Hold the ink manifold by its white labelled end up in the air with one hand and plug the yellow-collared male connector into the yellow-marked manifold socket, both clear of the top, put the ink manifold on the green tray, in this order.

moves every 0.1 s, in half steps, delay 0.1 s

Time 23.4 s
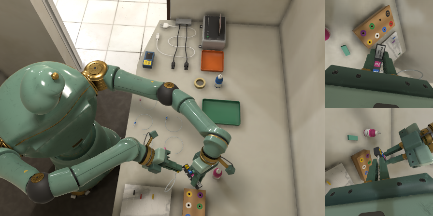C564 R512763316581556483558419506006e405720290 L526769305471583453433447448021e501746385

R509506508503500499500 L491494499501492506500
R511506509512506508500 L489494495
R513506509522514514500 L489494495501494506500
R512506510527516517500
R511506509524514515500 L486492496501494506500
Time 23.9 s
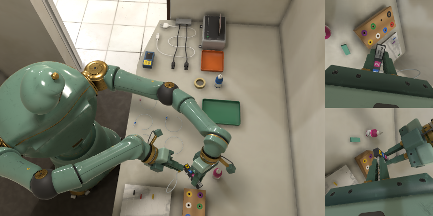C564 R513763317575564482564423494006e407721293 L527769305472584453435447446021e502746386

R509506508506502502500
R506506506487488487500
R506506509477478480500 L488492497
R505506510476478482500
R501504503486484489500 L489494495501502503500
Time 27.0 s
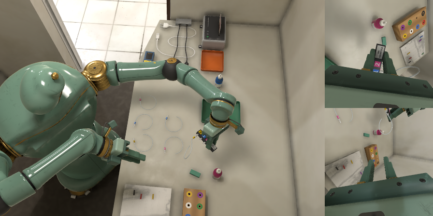C564 R478746320580559489560420506026e381703278 L544772344489591461430465437021e506746415

R499500502500500500500 L545524603511492486500
L545530603513490484500
L545538603511490483500
L545544600512490482500
L542554594512488482500
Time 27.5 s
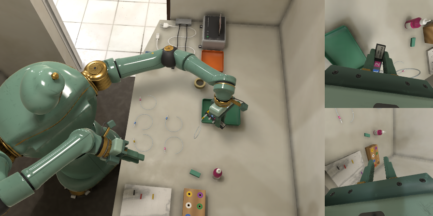C564 R477746320580559489560420506026e381702277 L556780371505595470432481429021e503748432

L538564584513488480500
L537580576511488479500
L531584563509490482500
L522580543505494489500
L513566528
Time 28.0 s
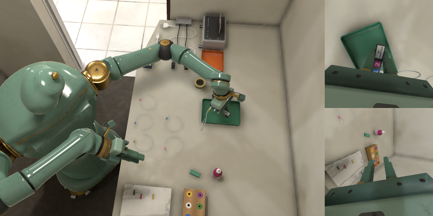C564 R477746320580559489560420506026e381702277 L566799390523595481438499421021e498754446

L506544513
L501522506
L499506502
hold
hold
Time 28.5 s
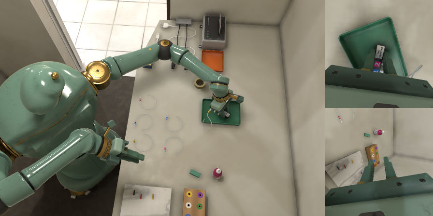C564 R477746320580559489560420506026e381702277 L567807393525595481438500421021e497757448

hold
hold
hold
hold
L500500500500500500512
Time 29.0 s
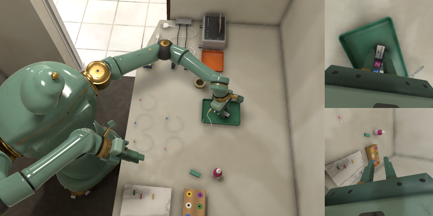C564 R477746320580559489560420506026e381702277 L567807393525595481438500421021e497757448

hold
hold
hold
L499496502
L498486503
L495470508
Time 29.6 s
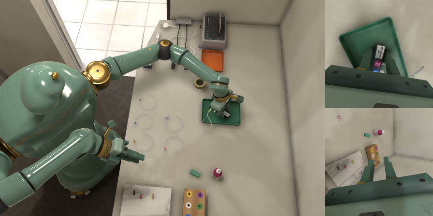C564 R477746320580559489560420506026e381702277 L567807393524595481438500421033e497757448

L492444516501500498500
L490424527502500494517
L492418542503498488500
L496426554504496483500
L498434565506494480500
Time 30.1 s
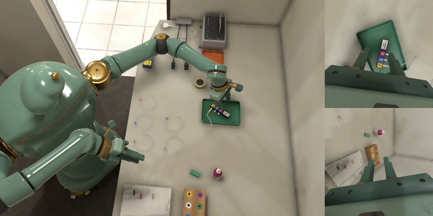C564 R477746320580559489560420506026e381702277 L566791400531593482439505421050e494753453

L499442568507494478500
L499454561505494482500
L499470542503496485500
L499486521
hold
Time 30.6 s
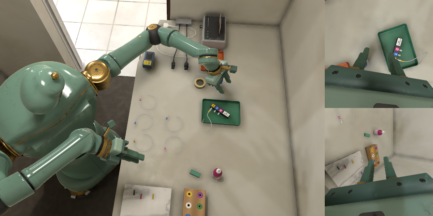C564 R477746320580559489560420506026e381702277 L565780414546588488445518418050e486750464

hold
hold
hold
hold
hold
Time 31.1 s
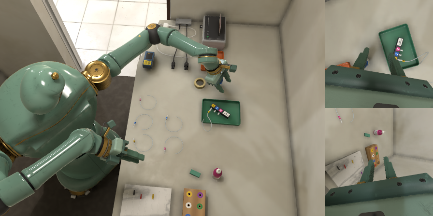C564 R477746320580559489560420506026e381702277 L565780415546588488445518418050e485750464

hold
hold
hold
hold
hold
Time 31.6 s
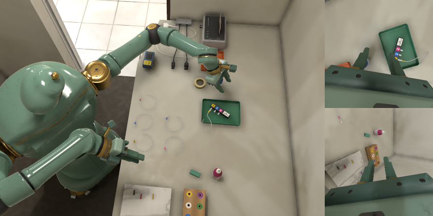C564 R477746320580559489560420506026e381702277 L565780415546588488445518418050e485750464

done
